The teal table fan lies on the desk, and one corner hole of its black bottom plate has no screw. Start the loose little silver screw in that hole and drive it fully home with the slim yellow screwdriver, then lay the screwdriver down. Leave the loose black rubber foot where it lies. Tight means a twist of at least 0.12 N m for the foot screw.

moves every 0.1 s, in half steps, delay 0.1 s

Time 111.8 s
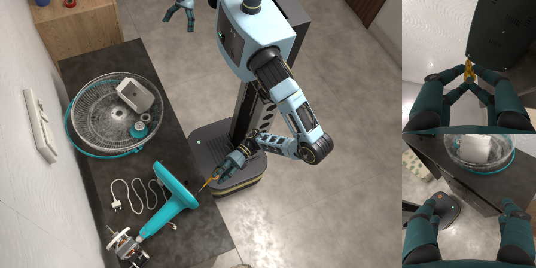C562 R489811557471577443412501547112t519434631i519566631m481566631r481434631e573772553 L532830373430514430482591537008t518511631i519487631m481494630r481505630e608765376

Li502519491
Li502519491
L498500501i502519491
L498500501i502519491
Li502519491
Li502519491
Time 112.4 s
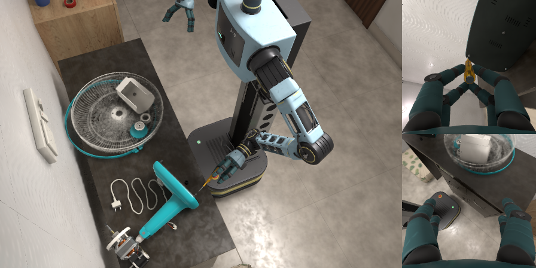C562 R489811557471577443412501547112t519434631i519566631m481566631r481434631e573772553 L532829373430514430482591537008t518511631i519487631m481494630r481505630e608765376

L498500501i502519491
L494504500i502519491
L491506499i502519491
L491506499t500488495i502519491
L491506499i502519491
Li502519491
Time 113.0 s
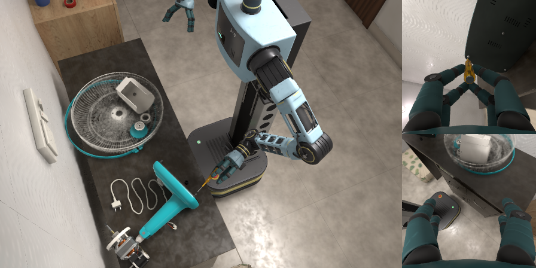C562 R489811557471577443412501547112t519434631i519566631m481566631r481434631e573772553 L530830373430514430482591537008t518511631i519487631m481494630r481505630e607767377

Li502519491
Li502519491
Li502519491
Li501519491
Li501519491
L500500500i501519491
Li501518492
Li501518492
L499502498i501519492
L499502496i501519491
